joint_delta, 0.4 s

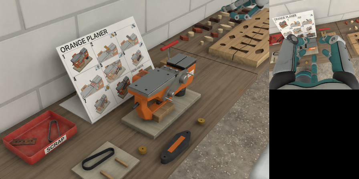R joints 62 12 122 81 44 31, 468 -393 411, 81 -6 -58, -55 -44 -71, 55, tips 0 -36 147, 34 -11 147, 21 29 147, -20 28 147, -34 -11 146. Torso joints 811. Base. Camera 109 542 698, 53 -65 -54, -78 -63 0

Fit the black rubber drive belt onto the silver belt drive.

R500500500500500500501t500500500i500500500m500500500r500500500l500500500 B435577500
